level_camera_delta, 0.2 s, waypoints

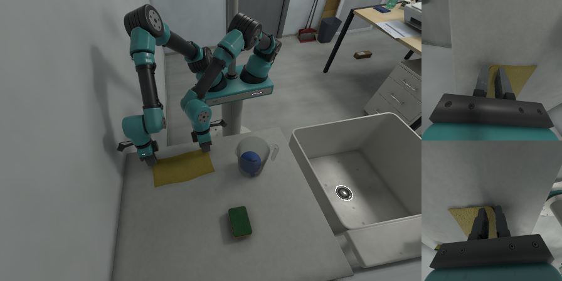R -310 711 432, 5 98 -21, -23 22 95, 17. L -73 711 491, 6 98 -20, 24 -20 -95, 17. Camera 1638, -6 80 60, 100 7 0

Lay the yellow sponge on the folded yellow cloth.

R500482503 L501481504
